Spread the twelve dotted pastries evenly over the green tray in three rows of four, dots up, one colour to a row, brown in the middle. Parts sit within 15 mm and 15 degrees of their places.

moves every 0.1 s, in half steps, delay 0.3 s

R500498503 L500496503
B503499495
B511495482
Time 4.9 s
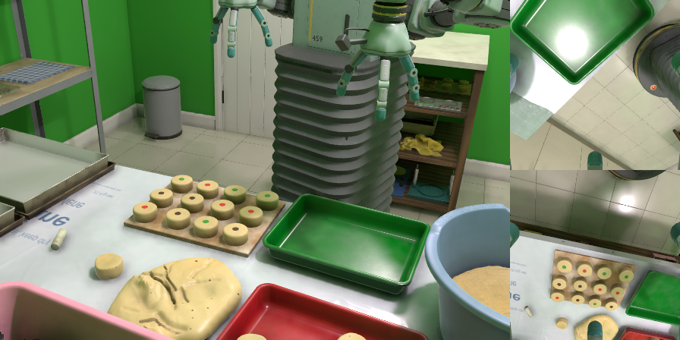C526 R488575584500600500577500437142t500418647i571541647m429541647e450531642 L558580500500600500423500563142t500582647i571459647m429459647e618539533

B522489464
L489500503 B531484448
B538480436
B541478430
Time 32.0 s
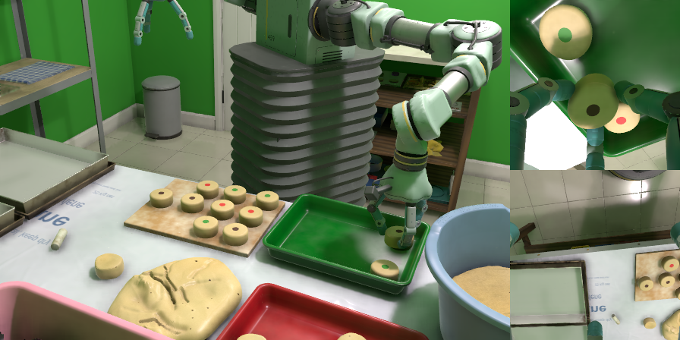C526 R435575607500600500551500414142t500418647i571541647m429541647e419531674 L570641475500600500411500547042t500528646i526486646m474485646e612561528

L501544504
L500558503
L500550503
L500532503499500501500
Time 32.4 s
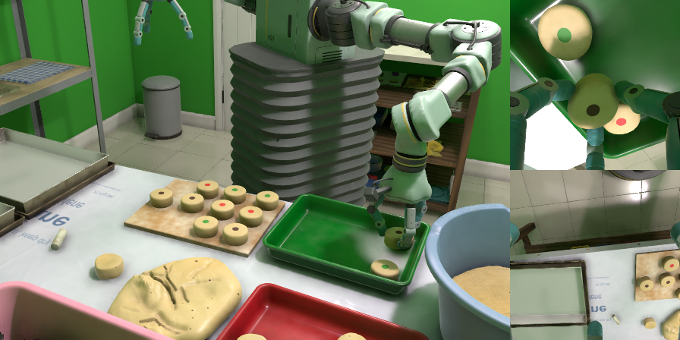C526 R435575607500600500551500414142t500418647i571541647m429541647e419531674 L570644475500600500411500547042t500528646i526486646m474485646e611561527

L501518504
hold
Lt500496498i495502498m506504498
Lt500499500i498501500m502501500
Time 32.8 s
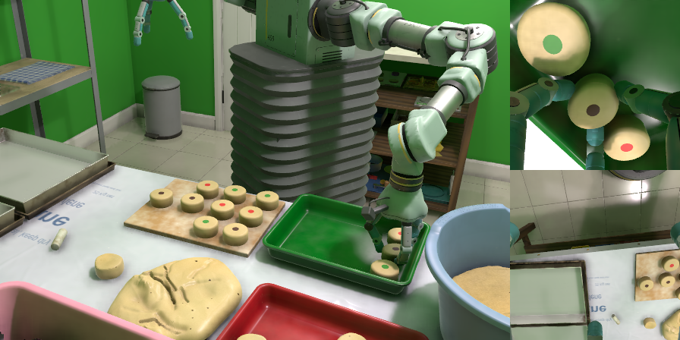C526 R435575607500600500551500414142t500418647i571541647m429541647e419531674 L569652475500600500411500546042t500528646i526486646m474485646e609563526

L500492503t500501500i501500500m499500500
L500472503t500502500i502499500m498499500
L496448501t500503500i503498500m497498500
L473432507500498500500t500504500i503498500m497498500
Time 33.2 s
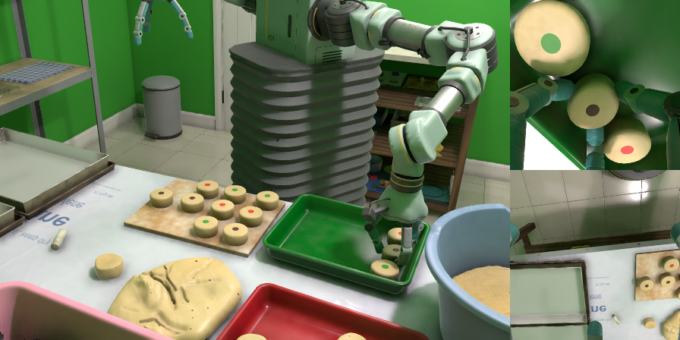C526 R435575607500600500551500414142t500418647i571541647m429541647e419531674 L570652476500600500411500546044t500529646i526485647m473485647e609562526

L444432515t500504500m498499500
L408450522500496500500
L386470525t500504500i503498500m497498500
L373488529500496500500t500504500i503498500
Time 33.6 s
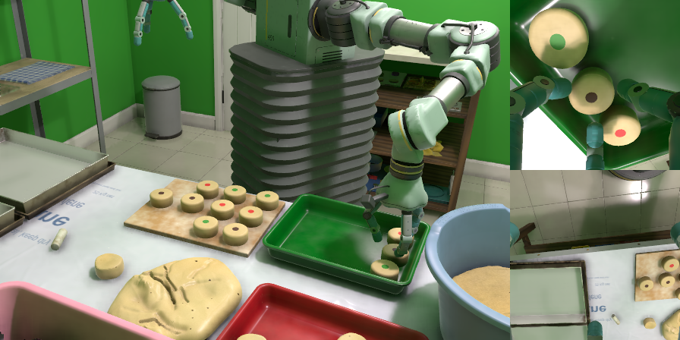C526 R435575607500600500551500414142t500418647i571541647m429541647e419531674 L567644476500600500411500546051t500533646i529483647m470483647e611561527

L369494531500496500500
L369496531500496500500
L369496531500496500500
L370496532500496500500e404522461
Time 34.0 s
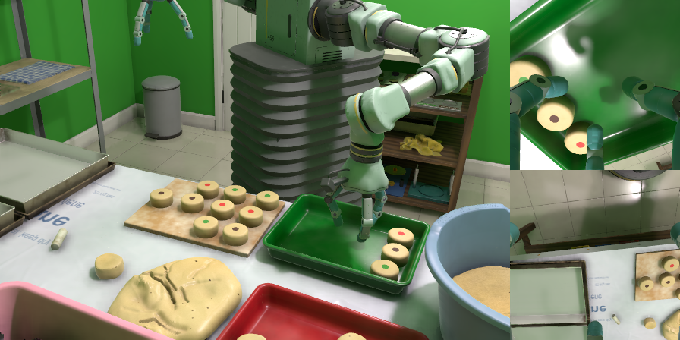C526 R435575607500600500551500414142t500418647i571541647m429541647e419531674 L544639481500600500410500544059t500538646i533481647m467481647e601564521

L369496531500496500500e396514465
L370496529499496501500e394514471
L370496529499496501500
L372496531500496500500
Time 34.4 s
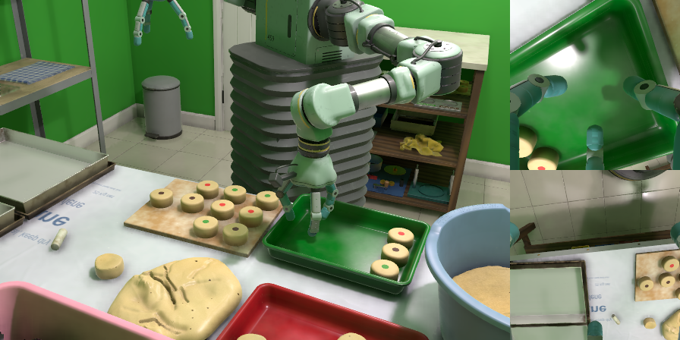C526 R435575607500600500551500414142t500418647i571541647m429541647e419531674 L520639486500600500409500541060t500538646i533481647m467481647e584569514

L370496532500496500500
L369496531500496500500
L373500529499496501500
L390506526499496501500
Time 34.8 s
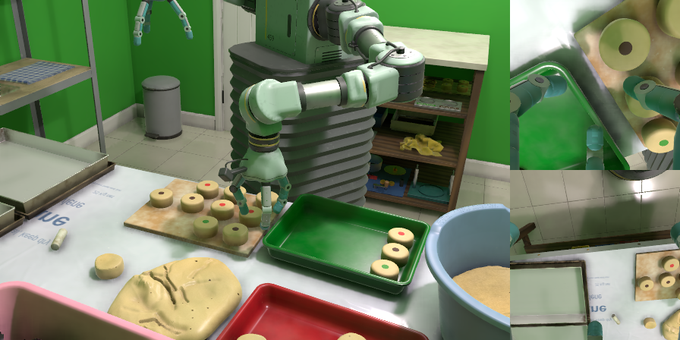C526 R435575607500600500551500414142t500418647i571541647m429541647e419531674 L497639491500600500408500539060t500538646i533481647m467481647e564571511

L414514522
L449512515
hold
hold
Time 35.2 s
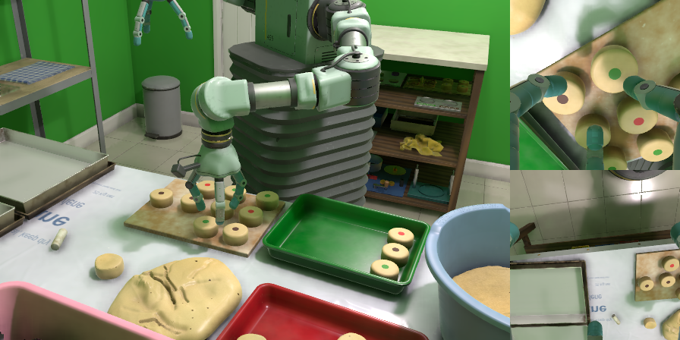C526 R435575607500600500551500414142t500418647i571541647m429541647e419531674 L476640495500600500407500537060t500538646i533481647m467481647e545574511

hold
hold
L500514503
L500532503
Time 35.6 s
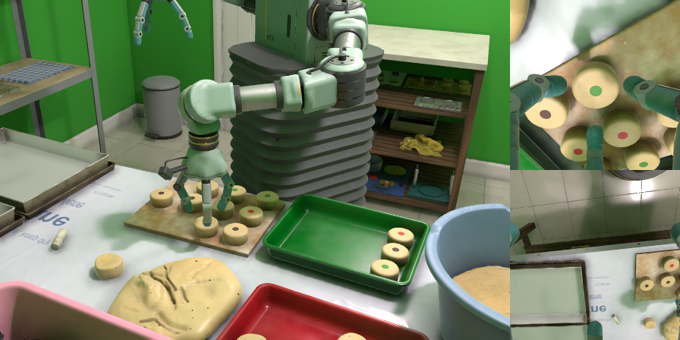C526 R435575607500600500551500414142t500418647i571541647m429541647e419531674 L473641496500600500407500537060t500538646i533481647m467481647e542575512

L500542503
L500536503t500496500i496502500m504502500
L500522503t500488500i490506500m510506500
L501512504t500491500i493504500m507504500
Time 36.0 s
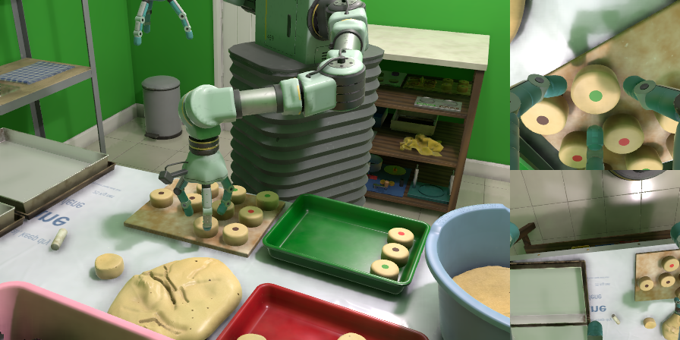C526 R435575607500600500551500414142t500418647i571541647m429541647e419531674 L473646496500600500407500537060t500538646i533481647m467481647e542577512

Lt500497499i495503498m505503498
Lt500496498i492505497m508505497
hold
L500494503i493504498m507504498
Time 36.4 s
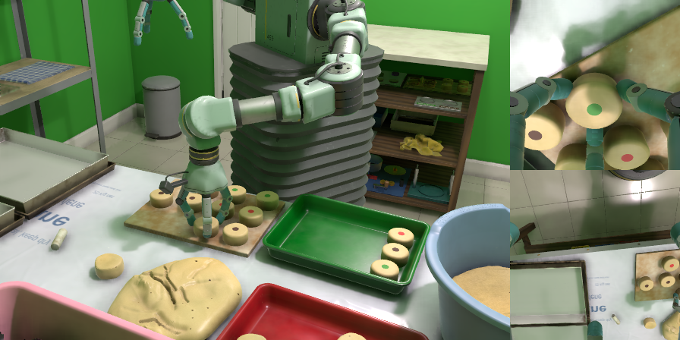C526 R435575607500600500551500414142t500418647i571541647m429541647e419531674 L473649496500600500407500537047t500531647i528484647m473484647e541579513

L500476503500498500500m506504498
L504456501500494500500
L527438496500482500500
L555438487500468500500
L588452477500460500500
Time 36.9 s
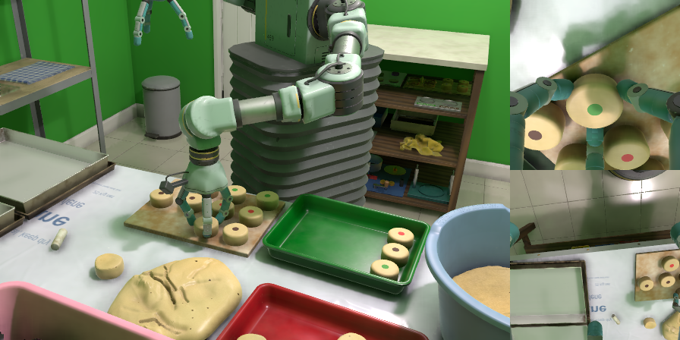C526 R435575607500600500551500414142t500418647i571541647m429541647e419531674 L473648496500600500407500536045t500531646i527485646m473485646e542577512

L607472471500456500500
L621488468500456500500
L623496467500456500500
L623498467501456499500
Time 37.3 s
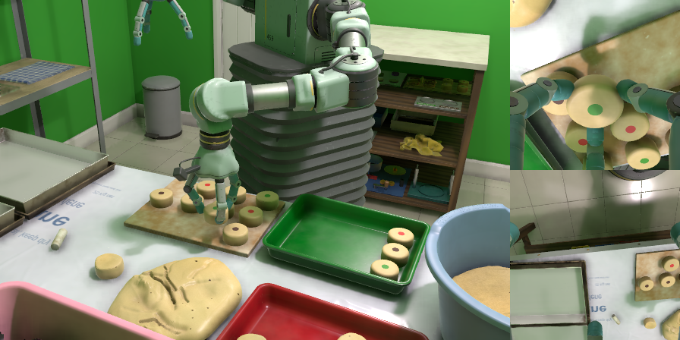C526 R435575607500600500551500414142t500418647i571541647m429541647e419531674 L481639494500600500402500521045t500531646i526485646m474485646e550574511

L619498468501456499500
L606504472501456499500
L586510478500458500500
L554510488500472500500
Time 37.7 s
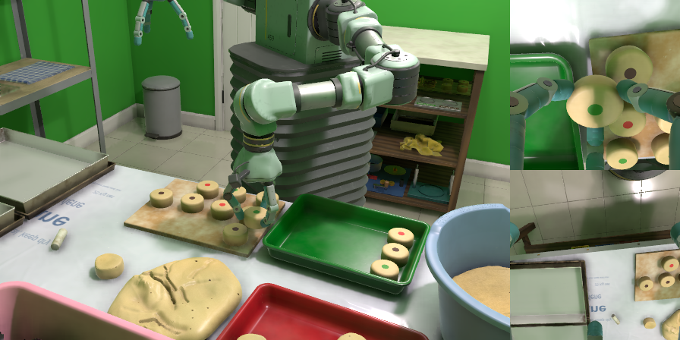C526 R435575607500600500551500414142t500418647i571541647m429541647e419531674 L505638486500600500400500490045t500531646i526485646m474485646e573571512

L525504494
hold
Li495505498
hold
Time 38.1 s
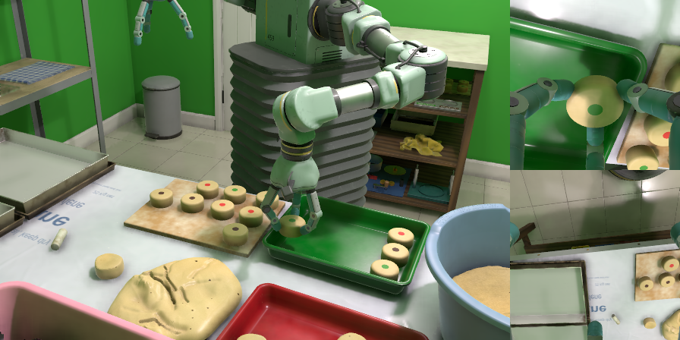C526 R435575607500600500551500414142t500418647i571541647m429541647e419531674 L519640482500600500405500469044t500531646i526485646m474486646e582570514

L501500504
L500522503
L499544504
L499556504m503502499
